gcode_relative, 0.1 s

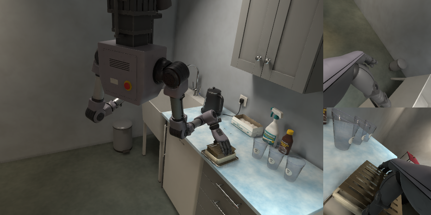R 427 -385 61, 3 -9 -100, -38 -92 7, 96, tips 16 -17 121, 26 110 122, 5 100 127, -16 103 122, -43 117 92. L 387 406 209, 81 10 -57, 47 -70 54, 96, tips 15 12 123, 26 -105 124, 5 -106 125, -16 -106 122, -40 -102 103. Base. Camera -825 -729 914, 75 50 -43, 57 -82 5

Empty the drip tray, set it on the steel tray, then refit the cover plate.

T1 G91 G1 X0.8 Y-0.4 Z-2.0 A0.0 B0.0 C0.0 S91.5
